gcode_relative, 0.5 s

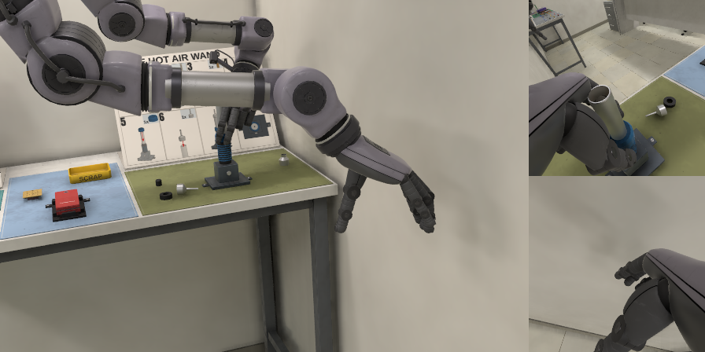R 601 -163 113, 0 0 -100, 100 0 0, 96, tips 15 -12 123, 26 105 124, 5 106 125, -16 106 122, -40 102 103. L 366 424 116, -34 3 -94, 1 100 3, 44, tips 16 -17 125, 23 -75 126, 5 -76 125, -12 -42 58, -27 -39 52. Base. Camera 412 -1050 477, 3 95 -30, 100 -5 -7

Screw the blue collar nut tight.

T2 G91 G1 X0.1 Y0.0 Z-0.2 A0.2 B0.2 C44.8 S44.5
T2 M100 (thumb) -0.8 -2.5 0.0
T2 M100 (index) -0.5 1.1 -0.1
T2 M100 (ring) 0.2 1.0 4.9
T2 M100 (little) 0.1 0.8 4.2
